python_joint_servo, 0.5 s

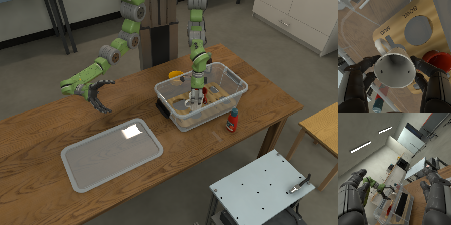R joints 53 23 49 21 140 -121 99, 584 -462 1049, 70 70 14, 50 -34 -79, 124, tips 18 -70 147, 18 70 147, -18 69 147, -18 -70 147. L joints -22 25 63 24 51 -136 49, 603 -11 915, 8 -3 -100, -91 39 -9, 61, tips 19 40 146, 18 -37 146, -18 -37 146, -18 41 146. Torso joints 621. Base. Camera 1581 -502 1939, -65 22 -72, 33 94 0
right.servo_j([0.933, 0.406, 0.856, 0.362, 2.443, -2.107, 1.721])
right.gripper.move(0.124)
right.move_thumb(0.018, -0.070, 0.147)
right.move_index(0.018, 0.070, 0.147)
right.move_middle(-0.018, 0.069, 0.147)
right.move_ring(-0.018, -0.070, 0.147)
left.servo_j([-0.376, 0.439, 1.096, 0.423, 0.897, -2.376, 0.864])
left.gripper.move(0.061)
left.move_thumb(0.019, 0.040, 0.146)
left.move_index(0.018, -0.037, 0.146)
left.move_middle(-0.018, -0.037, 0.146)
left.move_ring(-0.018, 0.041, 0.146)
torso.move(0.621)
base.move(0.000, 0.000, 0.000)

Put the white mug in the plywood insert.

right.servo_j([0.933, 0.405, 0.876, 0.337, 2.444, -2.109, 1.718])
right.move_index(0.018, 0.069, 0.147)
right.move_ring(-0.018, -0.069, 0.147)
left.servo_j([-0.376, 0.409, 1.015, 0.498, 0.853, -2.315, 0.821])
left.gripper.move(0.046)
left.move_thumb(0.019, 0.024, 0.144)
left.move_index(0.018, -0.014, 0.141)
left.move_middle(-0.018, -0.013, 0.141)
left.move_ring(-0.018, 0.016, 0.142)
torso.move(0.619)
